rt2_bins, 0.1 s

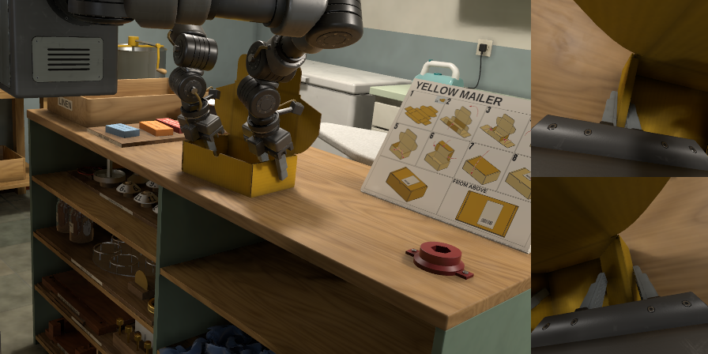R 549 -99 48, 45 21 -87, 16 -98 -16, 47. L 511 111 25, 42 8 -90, 18 -98 0, 9. Base. Camera -338 -1216 454, 59 76 -29, 80 -59 8

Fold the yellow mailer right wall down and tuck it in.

0 128 126 127 118 127 128 209 128 128 128 128 128 128 255 128 128 128
